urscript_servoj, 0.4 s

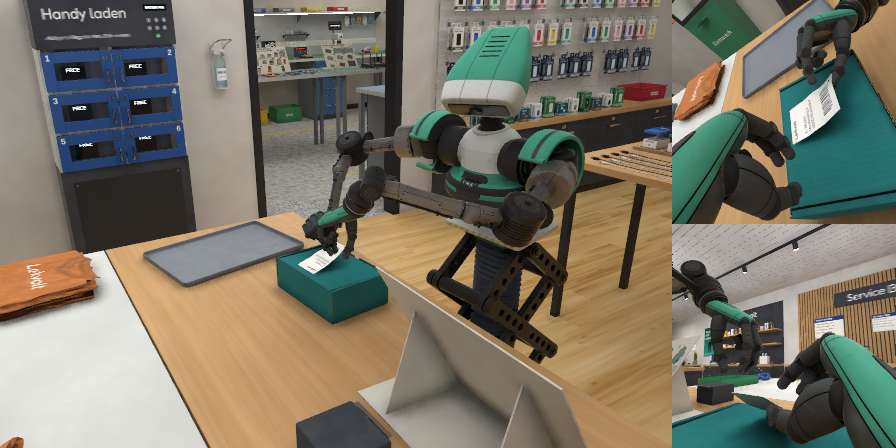R joints 81 66 -104 107 73 38 34, 540 -110 136, 37 87 -33, 64 2 77, 10, tips 15 29 124, 15 63 125, 7 44 74, -10 40 66, -21 39 60. L joints 86 25 -62 71 -88 75 147, 599 28 167, 1 -2 -100, -27 96 -2, 24, tips 15 -27 124, 23 -66 125, 6 -67 125, -10 -40 66, -21 -39 59. Torso joints 221. Base. Camera 1308 1048 706, -53 -77 -35, -82 57 -2
servoj([1.4103, 1.1563, -1.8148, 1.8716, 1.2774, 0.6569, 0.5883]) # right
rq_move(229) # right
set_thumb([0.015, 0.029, 0.124]) # right
set_index([0.015, 0.063, 0.125]) # right
set_middle([0.007, 0.044, 0.074]) # right
set_ring([-0.010, 0.040, 0.066]) # right
set_little([-0.021, 0.039, 0.060]) # right
servoj([1.5090, 0.4378, -1.0867, 1.2437, -1.5298, 1.3047, 2.5595]) # left
rq_move(191) # left
set_thumb([0.015, -0.027, 0.124]) # left
set_index([0.023, -0.066, 0.125]) # left
set_middle([0.006, -0.067, 0.125]) # left
set_ring([-0.010, -0.040, 0.066]) # left
set_little([-0.021, -0.039, 0.059]) # left
set_torso([0.221])
set_base([0.000, 0.000, 0.0000])

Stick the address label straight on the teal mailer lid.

servoj([1.3886, 1.1560, -1.8197, 1.8718, 1.2720, 0.6765, 0.5758]) # right
rq_move(228) # right
set_thumb([0.015, 0.028, 0.124]) # right
set_index([0.016, 0.063, 0.125]) # right
set_middle([0.006, 0.044, 0.074]) # right
servoj([1.5108, 0.4342, -1.0872, 1.2386, -1.5293, 1.3063, 2.5586]) # left
set_thumb([0.015, -0.028, 0.124]) # left
set_middle([0.006, -0.066, 0.125]) # left
